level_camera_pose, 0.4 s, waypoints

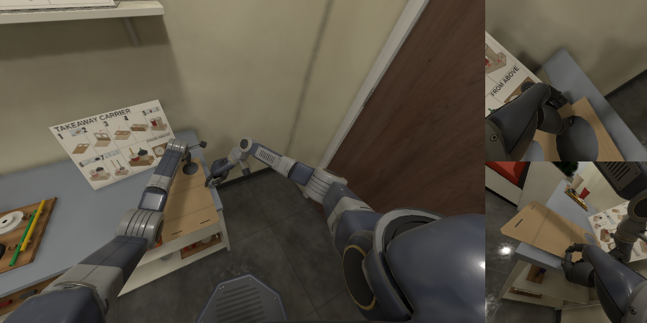R -106 629 427, -12 99 -3, -97 -12 -19, 0, tips 33 78 95, 29 110 121, 6 40 64, -10 37 59, -22 37 55. L -281 639 557, -1 100 0, 39 0 -92, 11, tips 15 -34 125, 21 -60 125, 4 -60 125, -13 -60 121, -28 -62 109. Base. Camera 657, 0 75 66, 100 0 0
R474657357488599497403488481000t500500500i500500500m500500500r500500500l500500500 L430660389499600500539500408011t500500500i500500500m500500500r500500500l500500500 B500500500

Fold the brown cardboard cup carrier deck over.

R473665360488599498403488481000t500500501 L430660389500600500539500408011i500501499
